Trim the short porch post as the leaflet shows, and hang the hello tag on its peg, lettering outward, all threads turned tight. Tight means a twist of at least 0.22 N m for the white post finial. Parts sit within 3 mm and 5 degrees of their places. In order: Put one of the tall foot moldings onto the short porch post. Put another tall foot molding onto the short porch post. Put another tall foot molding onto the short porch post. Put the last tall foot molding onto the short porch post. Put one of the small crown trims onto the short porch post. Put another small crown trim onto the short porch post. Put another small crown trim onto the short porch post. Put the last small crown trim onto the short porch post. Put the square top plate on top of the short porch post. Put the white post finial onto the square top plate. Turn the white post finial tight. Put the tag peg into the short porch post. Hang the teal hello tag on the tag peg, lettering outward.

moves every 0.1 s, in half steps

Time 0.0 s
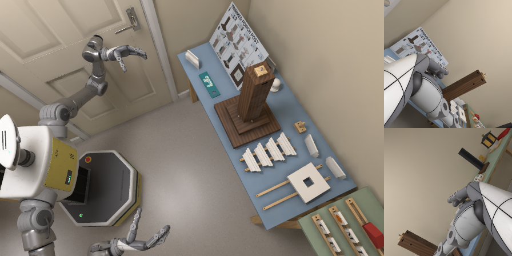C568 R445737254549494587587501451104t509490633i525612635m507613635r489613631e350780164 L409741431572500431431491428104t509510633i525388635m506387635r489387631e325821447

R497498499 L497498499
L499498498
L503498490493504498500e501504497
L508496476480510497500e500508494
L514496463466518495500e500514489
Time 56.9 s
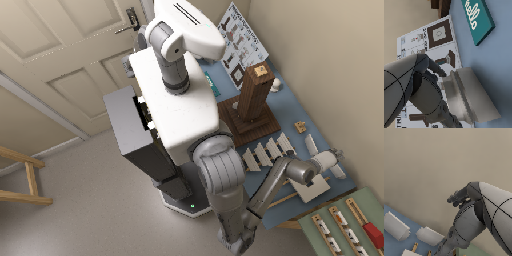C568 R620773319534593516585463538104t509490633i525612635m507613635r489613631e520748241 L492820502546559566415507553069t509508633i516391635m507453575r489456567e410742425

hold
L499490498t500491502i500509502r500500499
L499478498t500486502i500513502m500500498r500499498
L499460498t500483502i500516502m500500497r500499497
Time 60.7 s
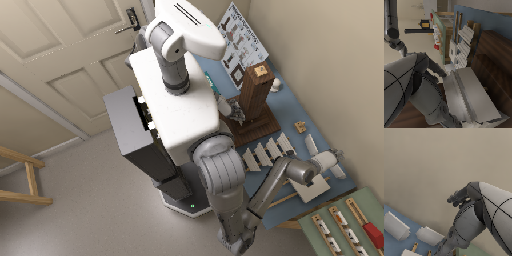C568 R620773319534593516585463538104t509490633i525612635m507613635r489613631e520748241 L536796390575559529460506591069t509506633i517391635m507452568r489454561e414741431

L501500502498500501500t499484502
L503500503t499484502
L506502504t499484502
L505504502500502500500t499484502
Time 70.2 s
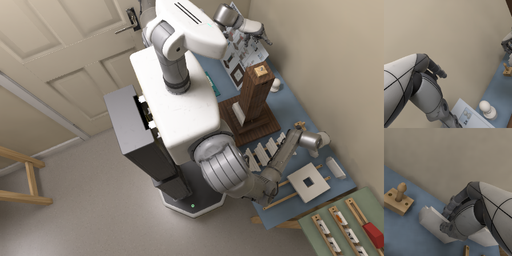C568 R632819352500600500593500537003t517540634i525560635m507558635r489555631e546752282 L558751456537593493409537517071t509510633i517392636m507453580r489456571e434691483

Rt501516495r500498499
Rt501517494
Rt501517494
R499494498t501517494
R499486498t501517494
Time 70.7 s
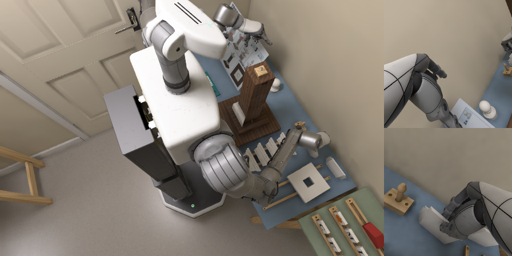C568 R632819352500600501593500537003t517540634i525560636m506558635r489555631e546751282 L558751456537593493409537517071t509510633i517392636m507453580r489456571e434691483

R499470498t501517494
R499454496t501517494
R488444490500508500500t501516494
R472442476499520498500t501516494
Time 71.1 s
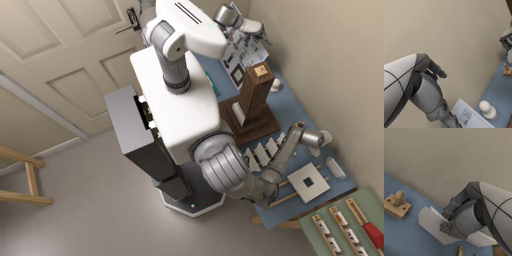C568 R631810351500600501594500535003t517540634i525560636m506558635r489555631e545752280 L558751456537593493409537518071t509510633i517392636m507453580r489456571e434691483

R454448462497532499500t501516494
R435458445497544499500t501516494
R422468433500552500500t501516494e425520481
R418476428500552500500t501516494e431514470
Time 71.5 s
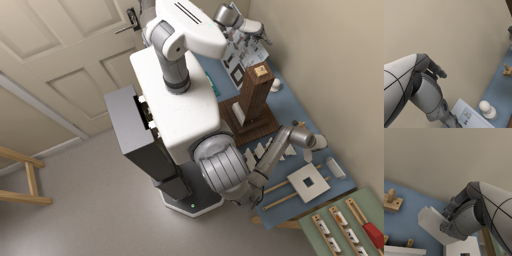C568 R618801341501600500600499506003t517540634i525560636m506558635r489555631e530756276 L558751457537593493409537517071t509510633i517392636m507453580r489456571e434691483

R417484426498552501500t500516494e427512476
R415494425498552501500t500516494e433508474 L500498496
R412504428498552501500t500516495e432504476
R409514431498554501500t500516495e436502477
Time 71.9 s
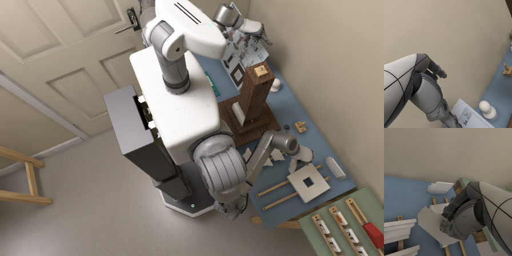C568 R600799325502600500595498469003t517540634i525560636m506558635r489555631e515758270 L558751456537593493409537517071t509510633i517392636m507453580r489456571e435691483

R411526439501554502500t500516494e439500484
R419540447501550502500t500516494e451498484
R435548462501540502500t500516494m500495498e461498493
R459554477501526502500t500516494e478500498
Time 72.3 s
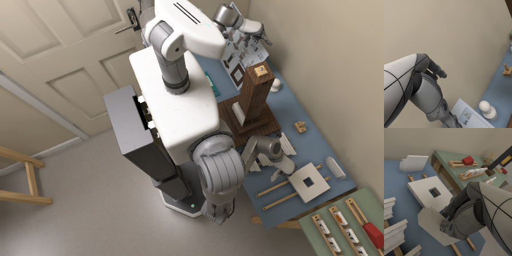C568 R584806314502600501578499438003t517540634i525560636m506558635r489555631e503758266 L558750456537593493409537517071t509510633i517392636m507453580r489456571e435691483

R479552489501512502500t500516494e497500497
R492540495t500516495e506500498
R499524496t500516495e505500502
R499510498t500516495e503500503
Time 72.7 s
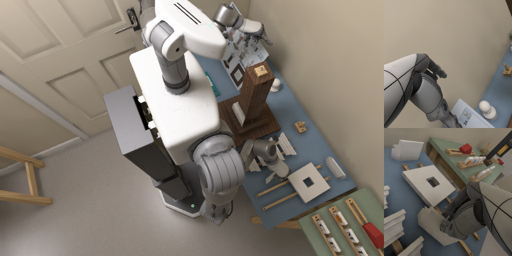C568 R581815313501600501575500434003t517540634i525560636m506558635r489555631e502758265 L558751456537593493409537517071t509510633i517392636m507453580r489456571e435691483

Rt500516494r500499500e503500501
Rt500516494
Rt499516494
R499498498500502500500t499516494r500497499
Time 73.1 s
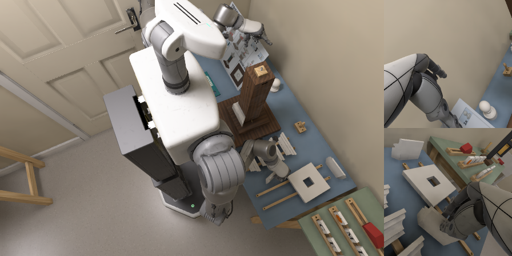C568 R581816313501600501575500434003t517540634i525560636m506558636r489556632e503758265 L558751456537593493409537517071t509510633i517392636m507453580r489456571e435691483

R499498496497502499500t499516494
R497500497497500497500t499516494
R497500499494500496500t499516494
R497502499494500496500t499516494
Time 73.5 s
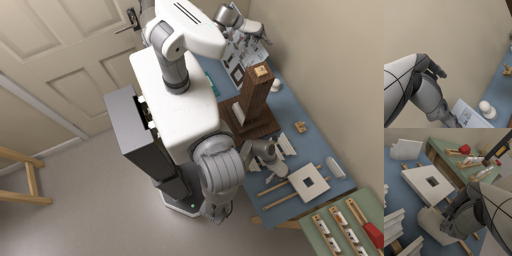C568 R581816313503600498574497433003t517540634i525560636m506558636r489555631e502758266 L558751456537593493409537517071t509510633i517392636m507453580r489456571e435691483

R497504499497500497500t499516494
R499506496t499516495i498490496
R499508496t499516495
R499508498t499516495
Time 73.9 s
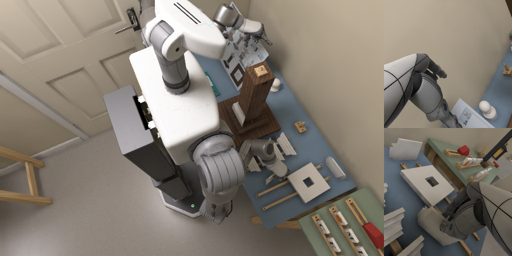C568 R581817313504600496574494433003t517540634i524560636m506558636r489555631e502758266 L558751456537593493409537517071t509510633i517392636m507453580r489456571e435691483

R499508498t499516494i499490496
R499508498t499516494
R499506498t499516494
R499502498t498516494
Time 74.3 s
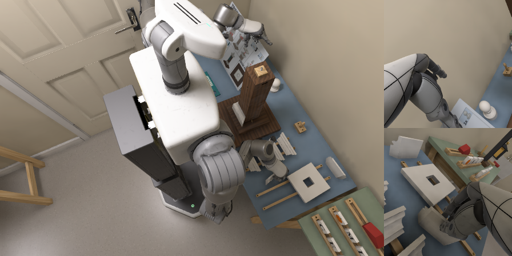C568 R581819313504600496574494433003t517540634i525560635m506558635r489555631e502758267 L558751456537593493409537517071t509510633i517392636m507453580r489456571e435691483

Rt498516494
Rt498516494
Rt498516494
Rt498516494
Rt499508497i499495498m500498499r500499500
Rt500500501i500500501m500500501r500501500
Rt500499500i500501500m500501500
Rr500501500
Rt500500499i500501499m500501499r500501500
Rt500499500i500501500m500502500r500502500
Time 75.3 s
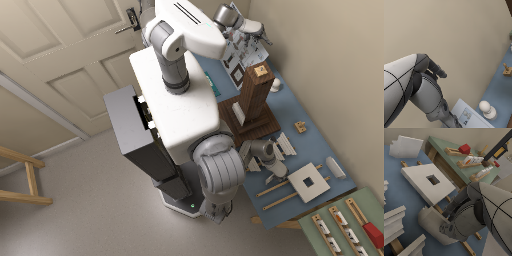C568 R581819313504600496574495433007t516537634i525562635m506559635r489556631e502758266 L558751456537593493409537517071t509510633i517392636m507453580r489456571e435691483

Rt499496500i500505500m500505500r500505500
Rt499492500i500508500m500511500r500509499
Rt498490500i500510500m500513500r500512500
Rt499494500r500510500
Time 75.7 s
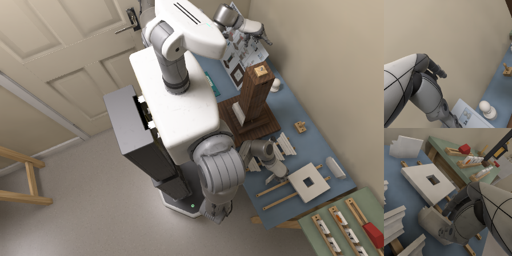C568 R581819313504600496574495433027t515528634i525571635m506572635r489567631e502758266 L558751456537593493409537517071t509510633i517392636m507453580r489456571e435691483

Ri500504500r500509501
hold
Rr500503500
hold
R499494498
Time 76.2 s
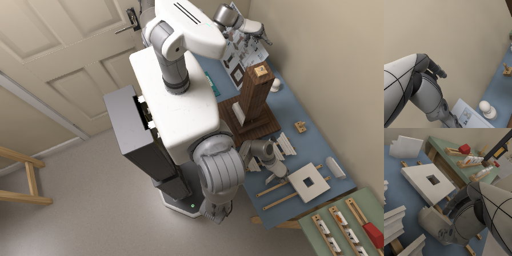C568 R581819313504600496574495433030t515527634i525573635m506574635r488574631e502758266 L558751456537593493409537517071t509510633i517392636m507453580r489456571e435691483

R499486498
R499472498
R499456498e503500497
R499450498e505500496
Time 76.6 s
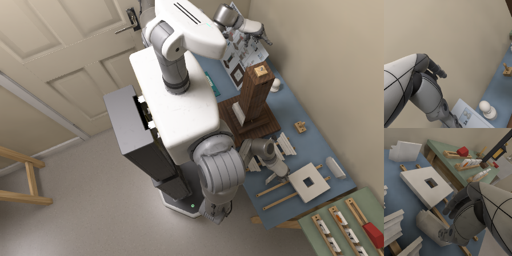C568 R581815313504600496574495433030t515527634i525573635m506574635r488574631e502758266 L558751456537593493409537517071t509510633i517392636m507453580r489456571e435691483

R499454498e504500499
R499468498
hold
hold
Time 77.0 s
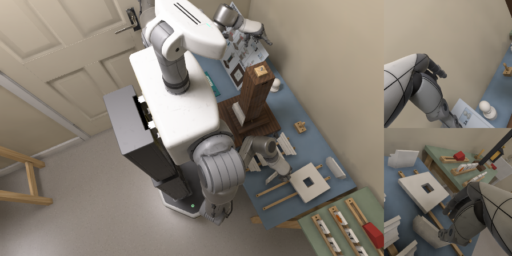C568 R581807313504600496574495433030t515527634i525573635m506574635r488574631e502758265 L558751456537593493409537517071t509510633i517392636m507453580r489456571e435691483

hold
Rt500499500i500502500m500499499
Rt499492501i499512502m500490494r500495497
Rt496478502i496525502m499477475r500478484
Rt495471500i493532499m500476459r500471465
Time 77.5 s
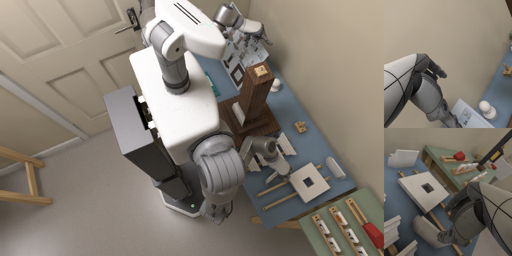C568 R581807313504600496574495433040t513518636i523587638m507561625r489565626e502758266 L558751456537593493409537517071t509510633i517392636m507453580r489456571e435691483

Rt496472497i495523497m499486457r500477451
Ri496514497m500497475r501491463
Ri497505498m501500488
Rm501500495r501500494
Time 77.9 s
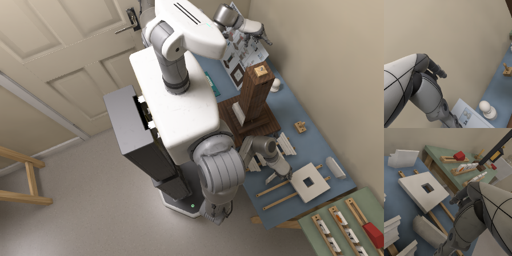C568 R581807313504600496574495433072t509491633i518611635m506547584r489542577e502758266 L558751456537593493409537517071t509510633i517392636m507453580r489456571e435691483

Rr500501495
hold
hold
R499498496502494499500
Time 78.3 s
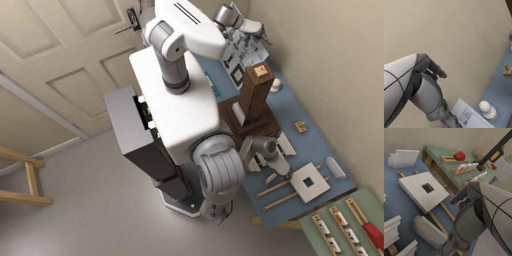C568 R581807313504600496574495433073t509490633i516612634m507547580r489543572e502758266 L558751456537593493409537517071t509510633i517392636m507453580r489456571e435691483

R499498496509484501500
R498498494518472502500
R499500492524462502500
R498498490528456500500e502466401
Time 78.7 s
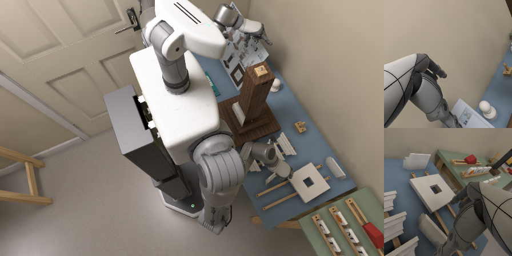C568 R581807313503600507586502448073t509490633i516612634m507547580r489543571e501755255 L558751456537593493409537518071t509510633i517392636m507453580r489456571e435691483

R498498490530454502500e510456394
R499498492531452503500
R502498493530452502500
R502498493532452501500
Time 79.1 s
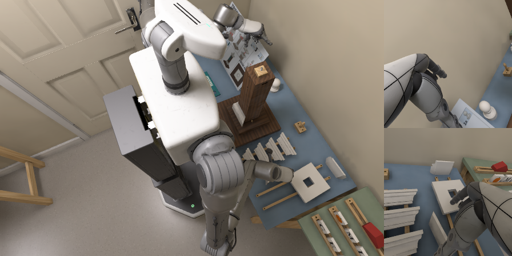C568 R581807313495596527598510482073t509490633i516612634m507547580r489543571e504745234 L558751456537593493409537518071t509510633i517392636m507453580r489456571e435691483

R502498493532452501500
R501498491530454502500
R502498493529456502500
R504498492529456502500
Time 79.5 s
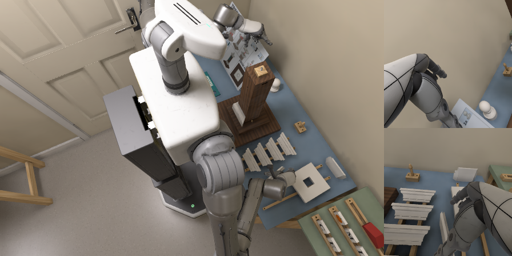C568 R580806313484590541598512514073t509490633i516612634m507547580r489543571e515733219 L558750456537593493409537518071t509510633i517392636m507453580r489456571e435691483

R504498492529458502500
R504498494527460503500
R504498494525460504500
R504498494522466502500
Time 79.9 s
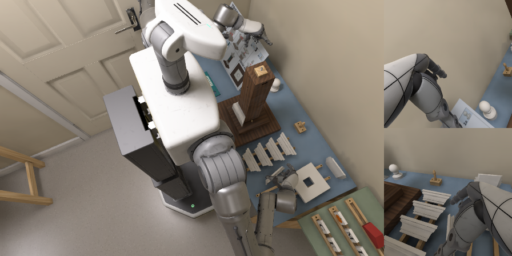C568 R580806313466579551587507548073t509490633i516612634m507547580r489543571e536719212 L558750456537593493409537518071t509510633i517392636m507453580r489456571e435691483

R505498492516476503500
R502498495509484501500
hold
hold
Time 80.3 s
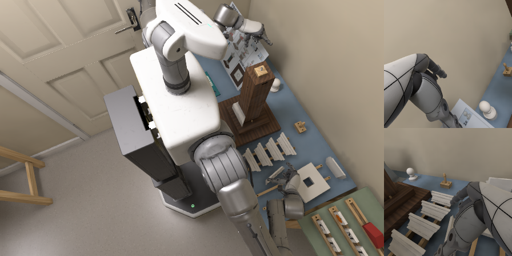C568 R581806312459575552581503559073t509490633i516612634m507547580r489543571e548712213 L558751456537593493409537518071t509510633i517392636m507453580r489456571e435691483

hold
R499500498
hold
hold
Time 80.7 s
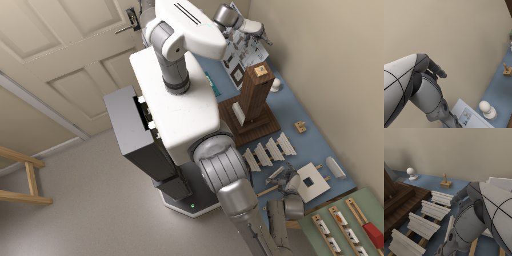C568 R580806312459575552580503559073t509490633i516612634m507547580r489543571e548712213 L558750456537593493409537518071t509510633i517392636m507453580r489456571e435691483

hold
R498506501
R498518501502500499500
R498530501
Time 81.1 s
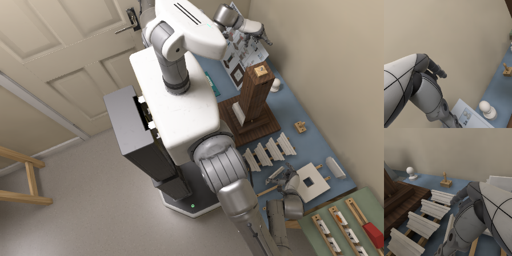C568 R580808312459575552580503559073t509490633i516612634m507547580r489543571e548713214 L558750456537593493409537518071t509510633i517392636m507453580r489456571e435691483

R501538502
R500540500500500500500
R498534501
R499524498500500500500
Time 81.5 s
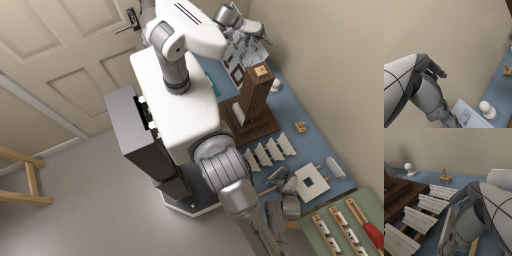C568 R581816312459574553580503559073t509490633i516612634m507547580r489543571e549718218 L558751456537593493409537518071t509510633i517392636m507453580r489456571e435691483

R497514499
R499506498
hold
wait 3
R498498501
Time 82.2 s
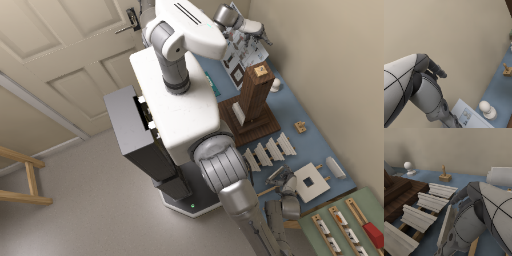C568 R581818312458574553580503559074t509490633i516612634m507547580r489543571e549719219 L558750456537593493409537518071t509510633i517392636m507453580r489456571e435691483

hold
hold
R497498499
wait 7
R499500498
hold
hold
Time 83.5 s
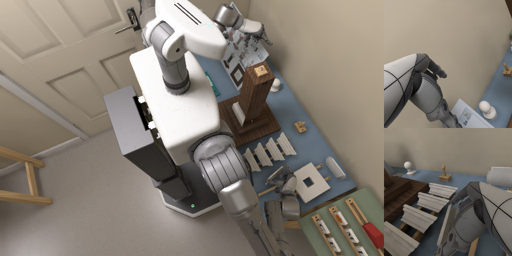C568 R580818312459574553580503559074t509490633i516612634m507547580r489543571e549719219 L558750456537593493409537518071t509510633i517392636m507453580r489456571e435691483

Rt501505501i500493501
Ri500494502
Rt500508502i500492502m500500498r500500498
Rt500507502m500500497r500500497
Rt500507501m500500496r500500497
